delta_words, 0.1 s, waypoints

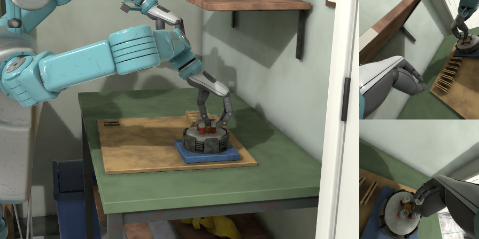R 94 458 1486, -1 100 0, 97 0 -24, 16, tips 15 31 124, 23 62 125, 6 63 125. L -15 326 1814, 17 98 -5, -95 17 27, 1, tips 16 -35 124, 16 -59 125, 7 -43 74. Base. Camera 561, 0 29 96, 100 -1 0

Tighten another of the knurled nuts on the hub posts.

R up 1 tipaway 0 close 8t501505500i500496500m500496500 L down 1 near 1 open 1t500501501i500500500m500500500 B500500500
